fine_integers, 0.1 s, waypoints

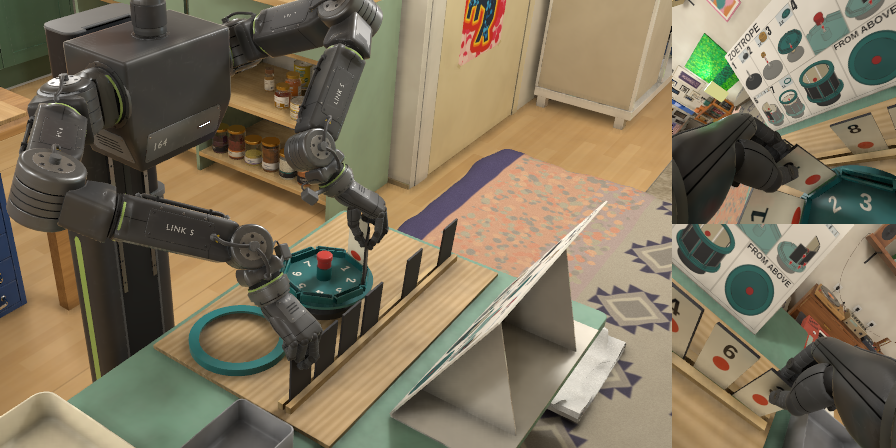R 600 -232 95, 0 0 -100, 100 0 0, 0, tips 13 31 105, 20 43 106, 6 43 105, -8 34 48, -18 34 44. L 537 38 151, 5 5 -100, -86 -50 -7, 0, tips 13 -33 104, 20 -44 105, 6 -45 105, -8 -36 47, -19 -35 42. Base. Camera 1185 -995 943, -48 70 -53, 81 59 4
60009,-23237,9547,-22202,-22221,-29,0,1319,3148,10452,1985,4321,10574,603,4311,10548,-818,3426,4780,-1800,3426,4360,53696,3760,15133,-26593,15348,-233,0,1327,-3262,10397,1984,-4449,10517,577,-4510,10477,-808,-3595,4670,-1853,-3533,4247,0,0,0

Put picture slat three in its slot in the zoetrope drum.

60027,-23237,9749,-22141,-22295,-7,0,1464,4659,9811,1817,3507,10257,478,3597,10211,-830,3397,4829,-1770,3430,4360,53616,3748,15270,-26570,15341,-110,267,1323,-3181,10391,1936,-4686,10547,551,-4748,10502,-812,-3448,4668,-1829,-3534,4241,-17,31,2
